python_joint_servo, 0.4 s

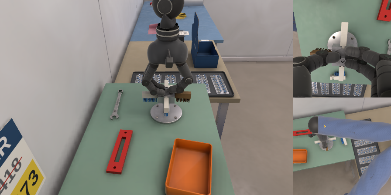R joints -21 125 26 127 -69 25 167, 566 -437 976, 0 0 -100, 93 -36 0, 9, tips 0 -16 158, 15 15 160, -15 16 161. Torso joints 540. Base. Camera 767 70 1360, -20 -78 -59, -96 29 -5
arm.servo_j([-0.372, 2.187, 0.451, 2.212, -1.209, 0.444, 2.920])
arm.gripper.move(0.009)
arm.move_thumb(0.000, -0.016, 0.158)
arm.move_index(0.015, 0.015, 0.160)
arm.move_middle(-0.015, 0.016, 0.161)
torso.move(0.540)
base.move(0.000, 0.000, 0.000)

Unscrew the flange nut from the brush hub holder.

arm.servo_j([-0.375, 2.186, 0.453, 2.211, -1.209, 0.443, 2.975])
arm.gripper.move(0.005)
arm.move_thumb(0.000, -0.015, 0.159)
arm.move_index(0.015, 0.007, 0.160)
arm.move_middle(-0.015, 0.017, 0.160)
